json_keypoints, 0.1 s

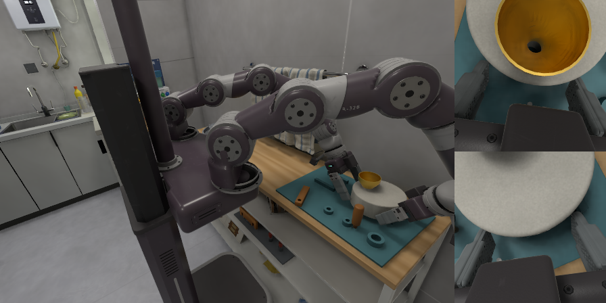R 438 -417 44, 17 55 -82, 95 -30 0, 93. L 455 -282 44, 4 -57 -82, -100 -7 0, 93. Base. Camera -173 -584 529, 43 78 -45, 84 -52 -11
{"right": {"points": [417.6, -483.3, 141.4, 384.8, -400.0, 43.7, 492.1, -434.2, 43.4]}, "left": {"points": [450.4, -213.7, 142.5, 398.5, -286.2, 44.3, 511.4, -278.5, 44.1]}, "base": [0.0, 0.0, 0.000]}

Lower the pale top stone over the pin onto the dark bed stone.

{"right": {"points": [419.3, -471.3, 134.5, 387.1, -385.0, 40.4, 490.7, -417.7, 37.7]}, "left": {"points": [448.8, -224.1, 143.5, 397.1, -298.4, 47.1, 507.9, -292.1, 46.7]}}
